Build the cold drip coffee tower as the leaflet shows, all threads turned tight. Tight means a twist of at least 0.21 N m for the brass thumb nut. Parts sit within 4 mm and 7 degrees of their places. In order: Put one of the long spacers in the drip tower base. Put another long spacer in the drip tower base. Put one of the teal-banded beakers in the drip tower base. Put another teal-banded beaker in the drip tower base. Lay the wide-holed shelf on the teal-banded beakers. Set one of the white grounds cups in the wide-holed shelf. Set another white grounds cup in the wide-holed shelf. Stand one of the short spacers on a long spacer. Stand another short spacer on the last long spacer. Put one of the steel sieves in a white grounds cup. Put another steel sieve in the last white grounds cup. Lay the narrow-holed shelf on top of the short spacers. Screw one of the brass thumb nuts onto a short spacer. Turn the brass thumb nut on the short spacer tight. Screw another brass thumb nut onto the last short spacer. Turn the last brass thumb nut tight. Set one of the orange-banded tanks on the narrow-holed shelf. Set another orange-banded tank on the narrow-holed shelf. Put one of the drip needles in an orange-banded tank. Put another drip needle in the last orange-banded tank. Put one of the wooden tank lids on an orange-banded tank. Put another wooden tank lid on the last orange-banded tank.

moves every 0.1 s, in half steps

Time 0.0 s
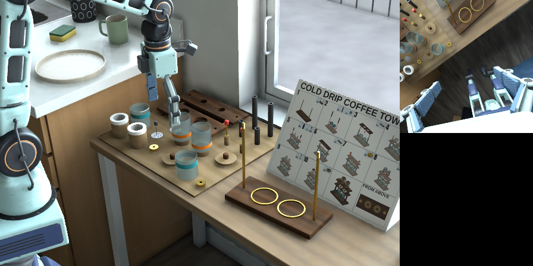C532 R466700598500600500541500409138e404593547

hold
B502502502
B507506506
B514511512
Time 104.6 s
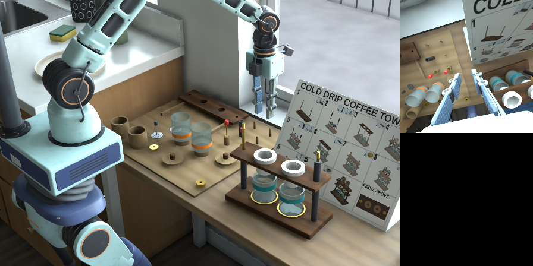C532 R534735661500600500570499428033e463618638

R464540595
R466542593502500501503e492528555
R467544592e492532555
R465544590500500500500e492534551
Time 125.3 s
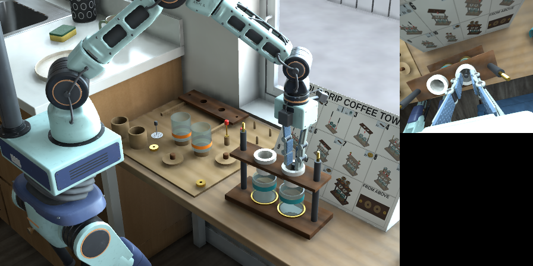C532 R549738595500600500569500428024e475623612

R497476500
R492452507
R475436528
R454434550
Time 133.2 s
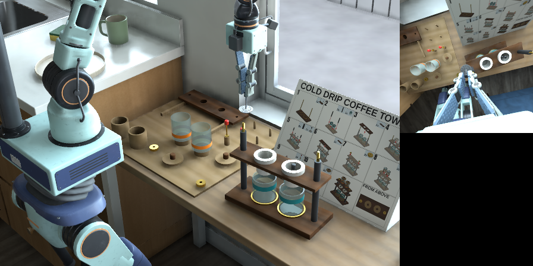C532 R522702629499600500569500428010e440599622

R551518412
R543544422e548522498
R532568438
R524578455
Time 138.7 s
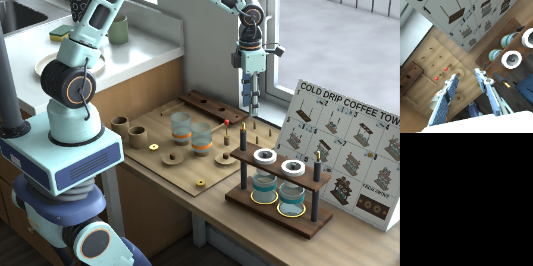C532 R523727653500600499520499402054e450610641

R482544596503536500507
R482544596501536498500
R480542597500536500507
R480544597500538500500
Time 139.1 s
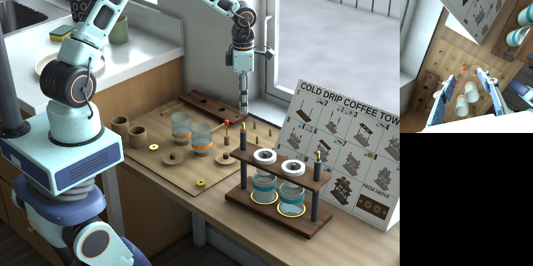C532 R519736674500600499493499400067e449618654

R482544596501538498506
R482544596501536498500
R480544597503536500507
R482546599503536500500
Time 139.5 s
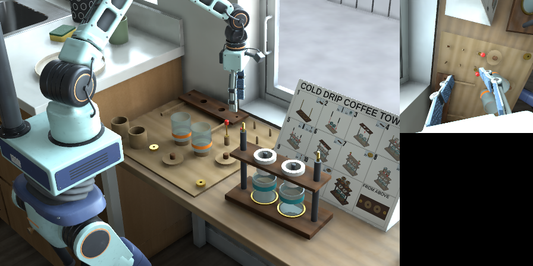C532 R515746696500600499465499406078e447629667

R483546597501536498506
R482546596501536498500
R481546593503534500505
R484548587503534500500
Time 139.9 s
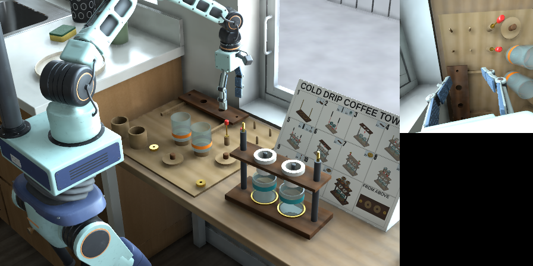C532 R511756717500600499441499419089e446643678

R485550578501530498500
R490542554501520498500
R495534532503512500500
R500522513
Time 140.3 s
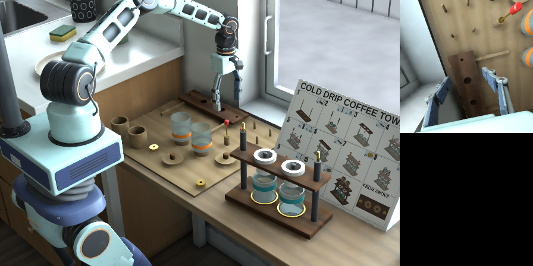C532 R509766729500600499428500430089e446656683

R501514506
R500506503500500500503
R500504500
hold
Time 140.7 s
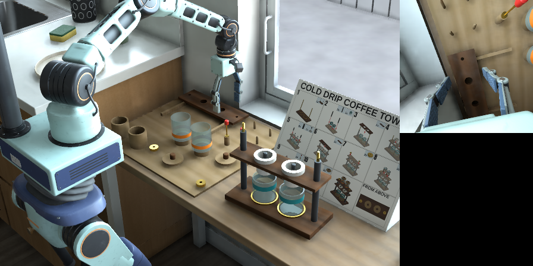C532 R509768730500600500428500431092e446658683

hold
hold
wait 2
R500520500
R500538500503500500500
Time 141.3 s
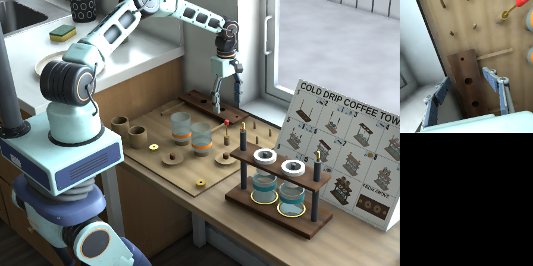C532 R509769730500600500428500431092e446659683

R500542500
R502532501
R500522500
R500512500
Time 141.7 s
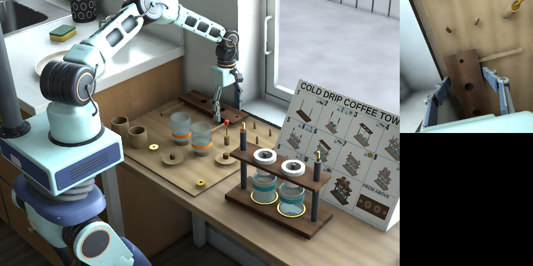C532 R509777730500600501428500431092e448663684

hold
hold
R500500500500500500476
hold
hold
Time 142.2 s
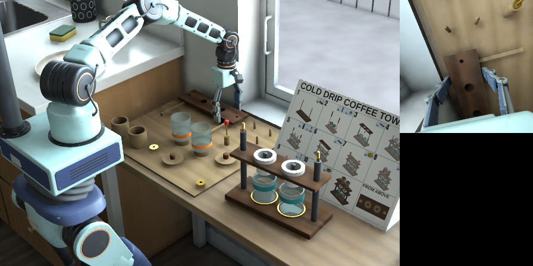C532 R509777730500600501428501431084e448663684

hold
hold
hold
hold
hold
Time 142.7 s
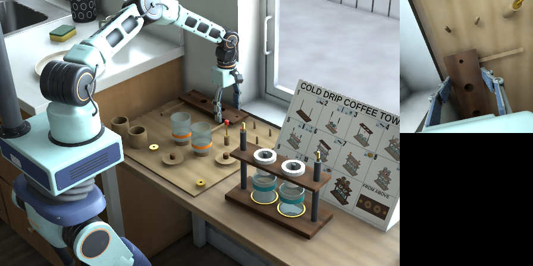C532 R509777730500600501428501431079e448663684

R501478496
R504454488e488468498
R512432466
R519424441499498502500
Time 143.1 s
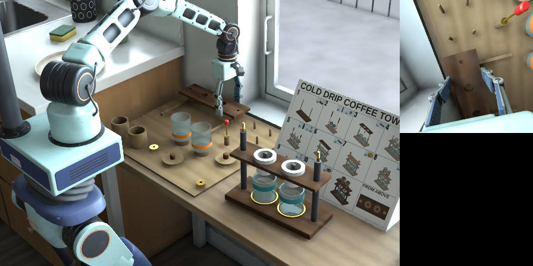C532 R510767725501600501428501430079e446656683

R526422423
R527430416499498502500
R528436415
R529434413
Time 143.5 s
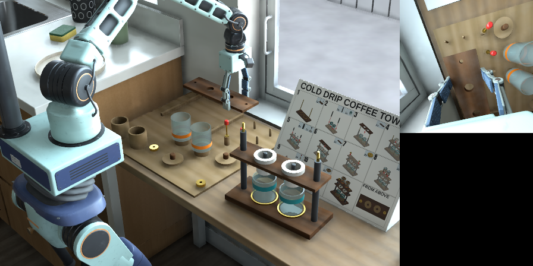C532 R517751707500600501429501429079e447640675

R529434413499498502500
R529434413
R528434415
R528436415500498500500
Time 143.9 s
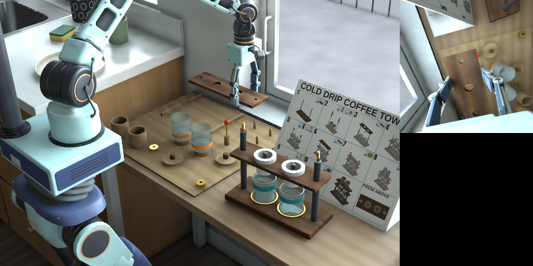C532 R523737688500600501430501429079e448628665

R529440413
R530442409
R532448407499498502500
R532458403e515478463
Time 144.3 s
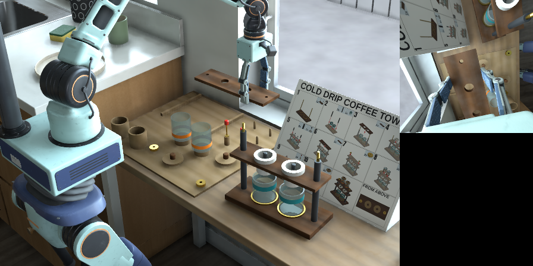C532 R529725667500600500431500427079e450619655

R533468398e518484465
R533476398500498500500
R535480397
R536482395
